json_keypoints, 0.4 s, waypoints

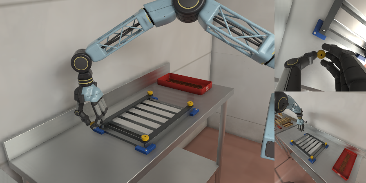R 846 211 89, -4 -1 -100, -97 -25 4, 24, tips 0 -21 175, 30 13 176, 0 26 179, -30 12 176. Camera 168 1003 665, 45 -80 -40, -88 -47 -5
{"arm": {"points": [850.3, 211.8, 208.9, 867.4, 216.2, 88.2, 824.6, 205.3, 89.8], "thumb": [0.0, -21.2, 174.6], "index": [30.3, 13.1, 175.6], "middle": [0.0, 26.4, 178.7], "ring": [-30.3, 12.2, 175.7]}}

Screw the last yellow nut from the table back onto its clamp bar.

{"arm": {"points": [850.6, 184.0, 213.3, 860.6, 187.1, 92.8, 832.1, 178.5, 93.9], "thumb": [0.0, -12.6, 172.0], "index": [30.3, 13.0, 175.6], "middle": [0.0, 10.4, 173.8], "ring": [-30.3, 12.0, 175.7]}}
